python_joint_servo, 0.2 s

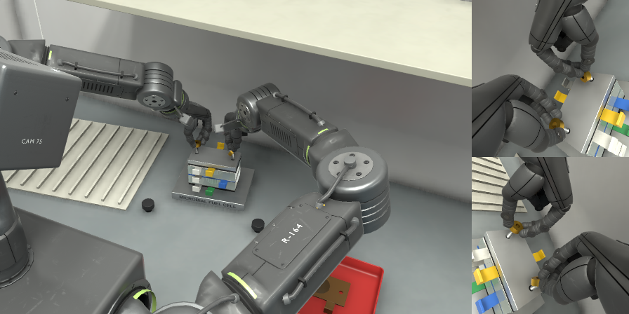R joints 104 28 -107 81 94 -42 15, 629 -44 929, 4 3 -100, 76 65 5, 0, tips 13 36 102, 19 44 104, 5 45 104, -8 36 47, -19 35 43. L joints 113 23 -117 88 83 -47 53, 614 37 929, 0 0 -100, -94 34 0, 11, tips 13 -27 104, 20 -50 105, 5 -51 105, -9 -36 47, -18 -35 43. Torso joints 617. Base. Camera -169 -349 1575, 74 27 -62, 38 -92 4
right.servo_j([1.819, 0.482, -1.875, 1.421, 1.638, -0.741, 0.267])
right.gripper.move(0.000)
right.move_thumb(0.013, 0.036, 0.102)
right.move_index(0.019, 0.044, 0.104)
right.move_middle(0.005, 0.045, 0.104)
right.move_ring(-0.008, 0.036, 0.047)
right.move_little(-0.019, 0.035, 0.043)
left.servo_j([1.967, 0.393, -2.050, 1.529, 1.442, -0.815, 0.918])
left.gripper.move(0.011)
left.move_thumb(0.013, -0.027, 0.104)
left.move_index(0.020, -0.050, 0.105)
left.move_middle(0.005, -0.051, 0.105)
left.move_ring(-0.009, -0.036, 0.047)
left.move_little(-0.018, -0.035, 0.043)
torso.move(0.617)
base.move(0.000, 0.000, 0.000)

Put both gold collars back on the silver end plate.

right.servo_j([1.812, 0.482, -1.879, 1.426, 1.629, -0.733, 0.274])
right.move_thumb(0.012, 0.034, 0.104)
right.move_index(0.020, 0.043, 0.105)
right.move_middle(0.005, 0.044, 0.106)
right.move_ring(-0.008, 0.034, 0.055)
right.move_little(-0.018, 0.033, 0.050)
left.servo_j([1.962, 0.393, -2.054, 1.534, 1.431, -0.810, 0.927])
left.gripper.move(0.000)
left.move_thumb(0.013, -0.036, 0.101)
left.move_index(0.020, -0.047, 0.105)
left.move_middle(0.005, -0.045, 0.102)
